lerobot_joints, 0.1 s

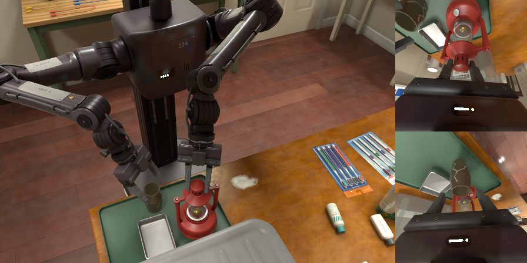R joints -33 101 36 131 -57 3 102, 447 -243 120, 39 31 -87, -62 79 0, 78. L joints 127 -2 -117 85 -44 13 149, 559 -146 194, 42 -32 -85, 60 80 0, 40. Torso joints 584. Base. Camera 978 -385 915, -60 34 -72, 49 87 1
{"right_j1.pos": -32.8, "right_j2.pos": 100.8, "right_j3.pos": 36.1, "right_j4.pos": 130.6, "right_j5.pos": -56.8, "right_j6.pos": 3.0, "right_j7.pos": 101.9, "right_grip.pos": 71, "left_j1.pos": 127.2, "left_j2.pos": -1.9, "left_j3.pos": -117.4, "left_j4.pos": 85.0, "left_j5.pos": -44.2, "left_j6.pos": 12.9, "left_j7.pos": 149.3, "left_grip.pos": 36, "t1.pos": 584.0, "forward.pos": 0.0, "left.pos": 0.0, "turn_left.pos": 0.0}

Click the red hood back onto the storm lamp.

{"right_j1.pos": -33.6, "right_j2.pos": 100.9, "right_j3.pos": 35.5, "right_j4.pos": 130.3, "right_j5.pos": -55.7, "right_j6.pos": 2.4, "right_j7.pos": 101.5, "right_grip.pos": 71, "left_j1.pos": 126.0, "left_j2.pos": -2.6, "left_j3.pos": -118.0, "left_j4.pos": 84.7, "left_j5.pos": -44.0, "left_j6.pos": 12.1, "left_j7.pos": 149.1, "left_grip.pos": 25, "t1.pos": 583.6, "forward.pos": 0.1, "left.pos": 0.0, "turn_left.pos": 0.0}
